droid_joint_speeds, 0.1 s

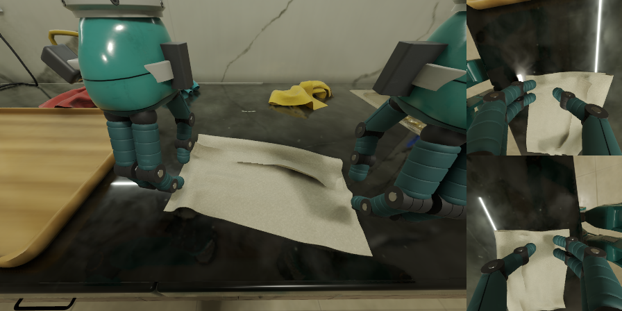R joints 82 62 -80 134 83 -80 -78, 301 -153 907, -1 -1 -100, -98 21 0, 26, tips 0 -22 145, 12 22 147, -12 22 147. L joints 87 47 -81 121 -95 80 80, 335 76 904, -1 -1 -100, 98 -20 -1, 25, tips 0 22 145, 12 -21 147, -12 -21 146. Torso joints 487. Base. Head 0 42. Camera 192 0 1051, 74 0 -67, 0 -100 0

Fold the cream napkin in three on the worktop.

[-0.16, -0.19, -0.14, -0.02, -0.30, 0.04, 0.16, 0.78, 0.000, 0.000, 0.000, 0.000, 0.000, 0.000, 0.000, 0.000, 0.000, -0.11, -0.09, -0.11, -0.03, -0.19, -0.08, 0.06, 0.78, 0.000, 0.000, 0.000, 0.000, 0.000, 0.000, 0.000, 0.000, 0.000, 0.000, 0.000, 0.000, 0.00, 0.00, 0.00]
